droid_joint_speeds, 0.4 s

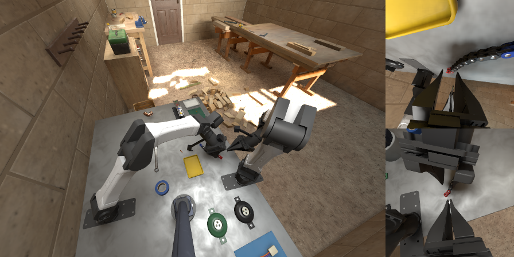R joints -43 -5 141 72 60 42, 195 -276 65, 4 65 -76, 100 -5 1, 3. L joints 67 46 66 44 57 -40, 201 -210 29, -36 -53 -77, 89 -45 -11, 30. Camera -86 -18 640, 62 -15 -77, -23 -97 0

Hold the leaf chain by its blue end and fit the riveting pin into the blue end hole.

[0.23, 0.20, -0.20, -0.01, -0.03, 0.04, 1.00, 0.06, -0.08, -0.21, 0.41, 0.62, 1.02, 0.60]
